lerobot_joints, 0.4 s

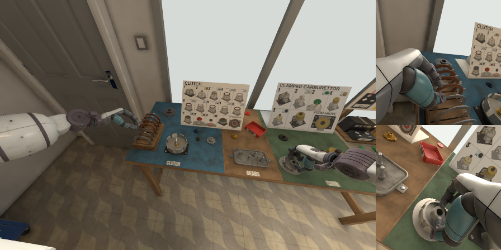R joints 65 89 -75 112 49 -30 42, 565 -518 24, 0 0 -100, 100 7 0, 10, tips 24 35 133, 26 78 135, 8 54 85. L joints 68 81 -70 105 123 -18 6, 658 371 129, 6 -71 -70, -100 -4 -4, 13, tips 21 -42 154, 30 -75 154, 6 -75 154. Torso joints 498. Base. Head 6 46. Camera 184 9 647, 69 8 -72, 11 -99 0
{"right_j1.pos": 65.0, "right_j2.pos": 88.9, "right_j3.pos": -75.4, "right_j4.pos": 112.1, "right_j5.pos": 49.1, "right_j6.pos": -29.9, "right_j7.pos": 42.2, "right_grip.pos": 9, "right_thumb_x.pos": 24.2, "right_thumb_y.pos": 35.4, "right_thumb_z.pos": 132.9, "right_index_x.pos": 26.1, "right_index_y.pos": 78.4, "right_index_z.pos": 134.9, "right_middle_x.pos": 8.4, "right_middle_y.pos": 54.0, "right_middle_z.pos": 85.0, "left_j1.pos": 68.0, "left_j2.pos": 81.1, "left_j3.pos": -70.4, "left_j4.pos": 104.7, "left_j5.pos": 122.8, "left_j6.pos": -18.4, "left_j7.pos": 5.6, "left_grip.pos": 11, "left_thumb_x.pos": 21.2, "left_thumb_y.pos": -41.6, "left_thumb_z.pos": 153.7, "left_index_x.pos": 29.6, "left_index_y.pos": -74.5, "left_index_z.pos": 154.4, "left_middle_x.pos": 6.0, "left_middle_y.pos": -74.7, "left_middle_z.pos": 154.3, "t1.pos": 498.3, "forward.pos": 0.0, "left.pos": 0.0, "turn_left.pos": 0.0, "pan.pos": 6.3, "tilt.pos": 45.8}

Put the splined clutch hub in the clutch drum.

{"right_j1.pos": 65.8, "right_j2.pos": 90.0, "right_j3.pos": -74.1, "right_j4.pos": 113.7, "right_j5.pos": 51.4, "right_j6.pos": -31.5, "right_j7.pos": 40.8, "right_grip.pos": 0, "right_thumb_x.pos": 26.3, "right_thumb_y.pos": 52.8, "right_thumb_z.pos": 125.3, "right_index_x.pos": 29.3, "right_index_y.pos": 60.3, "right_index_z.pos": 126.2, "right_middle_x.pos": 8.9, "right_middle_y.pos": 54.1, "right_middle_z.pos": 80.8, "left_j1.pos": 67.9, "left_j2.pos": 81.1, "left_j3.pos": -70.3, "left_j4.pos": 104.7, "left_j5.pos": 123.0, "left_j6.pos": -18.4, "left_j7.pos": 5.3, "left_grip.pos": 11, "left_thumb_x.pos": 21.4, "left_thumb_y.pos": -41.6, "left_thumb_z.pos": 153.7, "left_index_x.pos": 29.6, "left_index_y.pos": -75.1, "left_index_z.pos": 154.4, "left_middle_x.pos": 6.0, "left_middle_y.pos": -75.0, "left_middle_z.pos": 154.3, "t1.pos": 498.3, "forward.pos": 0.0, "left.pos": -0.2, "turn_left.pos": 0.0, "pan.pos": 6.2, "tilt.pos": 45.8}
